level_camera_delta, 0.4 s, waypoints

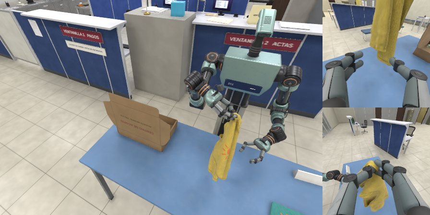R 299 512 508, 66 34 -67, -70 -3 -71, 0, tips 0 -7 146, 12 3 147, -12 2 146. L 484 867 534, -85 29 -43, -45 -1 89, 60, tips 0 39 145, 12 -38 147, -12 -38 146. Base. Camera 1122, -1 67 74, 100 2 0

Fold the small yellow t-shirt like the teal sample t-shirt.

R494499480499513500501t500532478i500473483m500476485 L488502480500496500501t500500500i500500500m500500500 B500500500
